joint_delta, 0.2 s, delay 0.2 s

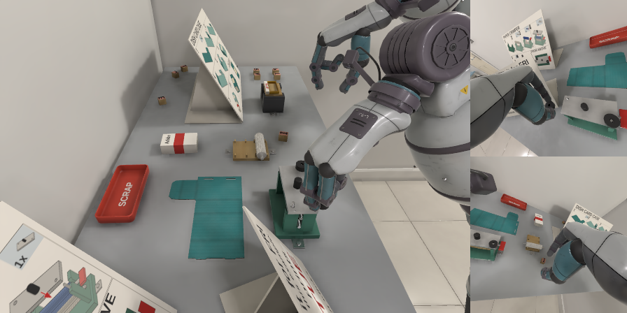R joints 86 38 -64 123 39 -97 70, 660 -55 217, 0 0 -100, 100 0 0, 18, tips 22 31 153, 23 85 155, 8 55 93. L joints 42 -7 -5 122 -43 -115 38, 629 233 141, 0 0 -100, -50 -87 0, 8, tips 22 -38 153, 23 -77 155, 9 -56 79. Torso joints 465. Camera 652 580 482, 28 -73 -63, -93 -36 -1

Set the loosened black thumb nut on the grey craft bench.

R500500500500499500500501t500500500i500500500m500500500 L402570504603662539426492t501485496i502515495m500500500
